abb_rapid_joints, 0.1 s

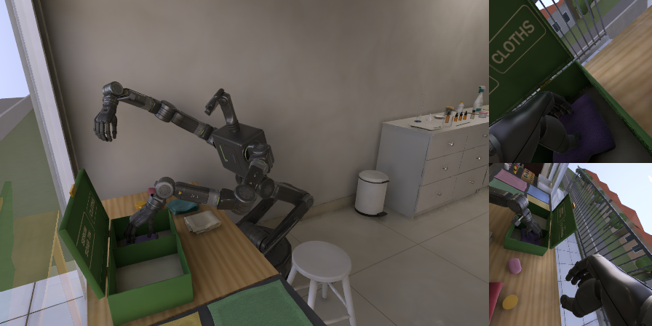R joints 143 13 -108 28 -46 83 152, 694 -132 1074, 0 0 -100, 68 74 0, 28, tips 15 26 124, 21 68 126, 4 68 125, -13 69 122, -28 71 109. L joints 89 37 -54 74 58 -72 14, 722 239 762, 0 0 -100, -97 26 0, 42, tips 16 -25 124, 21 -79 126, 4 -86 125, -12 -87 122, -28 -89 109. Torso joints 97. Base. Camera 978 1249 1419, -56 -75 -35, -80 60 -1
T_ROB_R: MoveAbsJ [143.4,12.6,-108.1,28.1,-46.2,83.3,151.5], vmax, fine, tool0;
T_ROB_R: g_MoveTo 27.6;
T_ROB_R: Set_thumb [14.8,25.6,124.1];
T_ROB_R: Set_index [20.9,68.1,125.6];
T_ROB_R: Set_middle [4.2,68.4,125.5];
T_ROB_R: Set_ring [-12.6,68.6,121.6];
T_ROB_R: Set_little [-27.9,70.6,109.0];
T_ROB_L: MoveAbsJ [88.7,36.6,-53.6,74.4,58.5,-72.2,14.1], vmax, fine, tool0;
T_ROB_L: g_MoveTo 41.9;
T_ROB_L: Set_thumb [16.0,-25.4,123.9];
T_ROB_L: Set_index [20.9,-78.9,125.9];
T_ROB_L: Set_middle [4.3,-85.8,125.0];
T_ROB_L: Set_ring [-12.0,-86.8,121.5];
T_ROB_L: Set_little [-27.8,-88.5,109.0];
Set_torso [97.1];
Set_base [0.0,0.0,0.0];

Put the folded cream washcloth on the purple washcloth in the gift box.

T_ROB_R: MoveAbsJ [143.2,12.6,-108.1,28.1,-46.2,83.2,151.5], vmax, fine, tool0;
T_ROB_R: g_MoveTo 27.9;
T_ROB_R: Set_thumb [14.9,25.3,124.2];
T_ROB_R: Set_index [20.9,68.0,125.6];
T_ROB_R: Set_ring [-12.6,69.0,121.6];
T_ROB_R: Set_little [-27.8,70.8,109.0];
T_ROB_L: MoveAbsJ [90.9,36.3,-53.0,74.3,59.2,-74.7,14.0], vmax, fine, tool0;
T_ROB_L: g_MoveTo 49.9;
T_ROB_L: Set_thumb [15.0,-5.5,123.9];
T_ROB_L: Set_index [20.9,-87.9,124.9];
T_ROB_L: Set_middle [4.3,-87.8,125.0];
T_ROB_L: Set_ring [-12.0,-88.8,121.6];
T_ROB_L: Set_little [-27.8,-90.5,109.0];
Set_base [0.1,0.1,0.0];
